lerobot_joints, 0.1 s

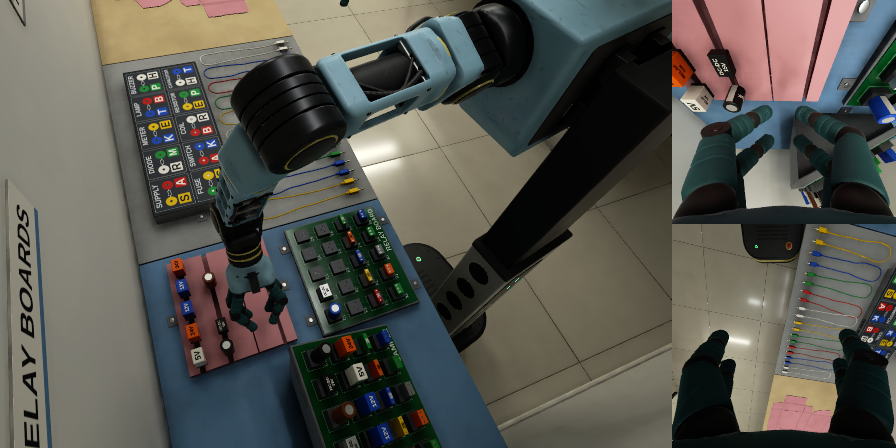R joints 96 -2 -84 69 94 -98 -18, 460 84 1183, 0 0 -100, 0 100 0, 112, tips 19 -66 131, 19 66 131, -19 66 131, -19 -66 131. L joints 25 106 -96 103 -98 48 -98, 40 576 894, -49 11 -87, -20 -98 -1, 23, tips 19 20 131, 19 -20 131, -19 -19 131, -19 19 131. Torso joints 840. Base. Camera -223 670 1684, 39 -36 -85, -55 -83 10
{"right_j1.pos": 96.3, "right_j2.pos": -2.4, "right_j3.pos": -83.7, "right_j4.pos": 69.4, "right_j5.pos": 93.8, "right_j6.pos": -97.9, "right_j7.pos": -17.5, "right_grip.pos": 100, "right_thumb_x.pos": 18.6, "right_thumb_y.pos": -65.8, "right_thumb_z.pos": 131.2, "right_index_x.pos": 18.6, "right_index_y.pos": 65.7, "right_index_z.pos": 131.2, "right_middle_x.pos": -18.6, "right_middle_y.pos": 65.7, "right_middle_z.pos": 131.2, "right_ring_x.pos": -18.6, "right_ring_y.pos": -65.7, "right_ring_z.pos": 131.2, "left_j1.pos": 25.4, "left_j2.pos": 106.3, "left_j3.pos": -96.2, "left_j4.pos": 103.4, "left_j5.pos": -97.6, "left_j6.pos": 48.5, "left_j7.pos": -98.2, "left_grip.pos": 21, "left_thumb_x.pos": 18.6, "left_thumb_y.pos": 19.5, "left_thumb_z.pos": 130.8, "left_index_x.pos": 18.6, "left_index_y.pos": -19.9, "left_index_z.pos": 131.0, "left_middle_x.pos": -18.6, "left_middle_y.pos": -18.9, "left_middle_z.pos": 130.8, "left_ring_x.pos": -18.6, "left_ring_y.pos": 19.0, "left_ring_z.pos": 130.6, "t1.pos": 840.0, "forward.pos": 0.0, "left.pos": 0.0, "turn_left.pos": 0.0}

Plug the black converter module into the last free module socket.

{"right_j1.pos": 96.2, "right_j2.pos": -2.4, "right_j3.pos": -83.7, "right_j4.pos": 69.3, "right_j5.pos": 93.8, "right_j6.pos": -97.9, "right_j7.pos": -17.6, "right_grip.pos": 100, "right_thumb_x.pos": 18.6, "right_thumb_y.pos": -65.8, "right_thumb_z.pos": 131.2, "right_index_x.pos": 18.6, "right_index_y.pos": 65.7, "right_index_z.pos": 131.2, "right_middle_x.pos": -18.6, "right_middle_y.pos": 65.7, "right_middle_z.pos": 131.2, "right_ring_x.pos": -18.6, "right_ring_y.pos": -65.7, "right_ring_z.pos": 131.2, "left_j1.pos": 26.6, "left_j2.pos": 98.1, "left_j3.pos": -94.4, "left_j4.pos": 85.9, "left_j5.pos": -88.8, "left_j6.pos": 51.0, "left_j7.pos": -110.8, "left_grip.pos": 21, "left_thumb_x.pos": 18.6, "left_thumb_y.pos": 19.4, "left_thumb_z.pos": 130.8, "left_index_x.pos": 18.6, "left_index_y.pos": -19.8, "left_index_z.pos": 131.1, "left_middle_x.pos": -18.6, "left_middle_y.pos": -19.4, "left_middle_z.pos": 130.9, "left_ring_x.pos": -18.6, "left_ring_y.pos": 19.4, "left_ring_z.pos": 130.8, "t1.pos": 840.0, "forward.pos": 0.0, "left.pos": -0.2, "turn_left.pos": 0.0}
